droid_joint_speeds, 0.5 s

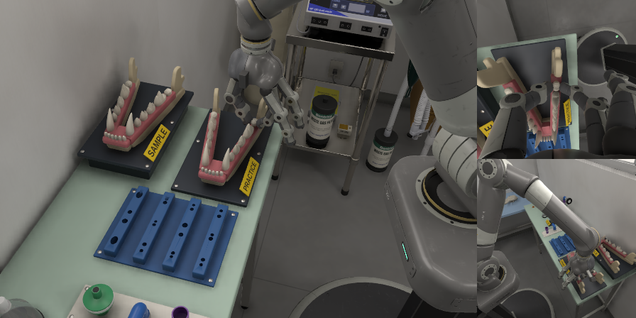R joints -16 32 -65 118 16 65 120, 407 -273 75, -6 2 -100, -90 43 6, 9, tips 0 -18 176, 30 95 175, 0 15 178, -30 97 176. Torso joints 705. Base. Camera 480 554 746, -4 -72 -70, -100 1 5

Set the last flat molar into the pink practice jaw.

[0.01, 0.01, 0.01, 0.01, 0.02, -0.02, -0.01, 1.00, 0.000, -0.016, 0.005, 0.000, 0.000, 0.000, 0.000, 0.026, 0.011, 0.000, 0.000, 0.000, 0.000, 0.000, 0.000, 0.000]
